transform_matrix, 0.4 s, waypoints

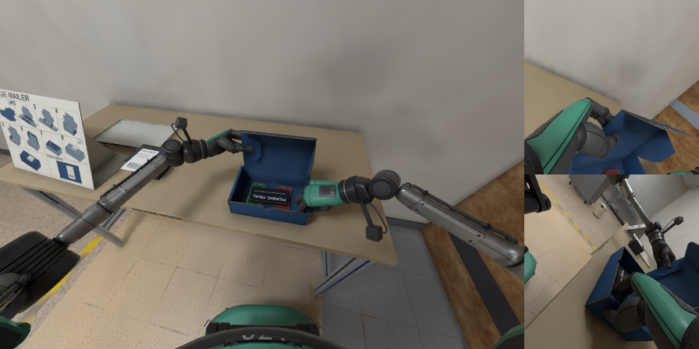R 406 -135 850, 23 8 -97, 15 98 12, 3, tips 13 38 124, 22 56 125, 4 57 124, -10 43 56, -22 41 51. L 562 40 967, -20 -95 -22, -98 22 -3, 2, tips 15 -39 123, 23 -57 124, 6 -56 124, -10 -42 58, -22 -41 52. Base. Head 0 42. Camera 126 0 1316, 67 1 -74, 1 -100 0
right matrix: -0.962 0.150 0.226 0.406 0.172 0.982 0.081 -0.135 -0.210 0.117 -0.971 0.850; gripper: 0.003; thumb: 0.013 0.038 0.124; index: 0.022 0.056 0.125; middle: 0.004 0.057 0.124; ring: -0.010 0.043 0.056; little: -0.022 0.041 0.051
left matrix: -0.074 -0.976 -0.204 0.562 -0.204 0.215 -0.955 0.040 0.976 -0.029 -0.215 0.967; gripper: 0.002; thumb: 0.015 -0.039 0.123; index: 0.023 -0.057 0.124; middle: 0.006 -0.056 0.124; ring: -0.010 -0.042 0.058; little: -0.022 -0.041 0.052
base: 0.000 0.000 0.000
head: 0.007 0.729

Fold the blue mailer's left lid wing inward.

right matrix: -0.964 0.147 0.220 0.407 0.168 0.983 0.079 -0.135 -0.205 0.113 -0.972 0.843; gripper: 0.000; thumb: 0.016 0.070 0.108; index: 0.019 0.035 0.114; middle: 0.005 0.039 0.114; ring: -0.010 0.042 0.056; little: -0.021 0.041 0.051
left matrix: -0.061 -0.982 -0.177 0.561 -0.206 0.186 -0.961 0.045 0.977 -0.023 -0.214 0.965; gripper: 0.003; thumb: 0.016 -0.038 0.123; middle: 0.006 -0.058 0.124
base: 0.000 0.000 0.001
head: 0.006 0.729
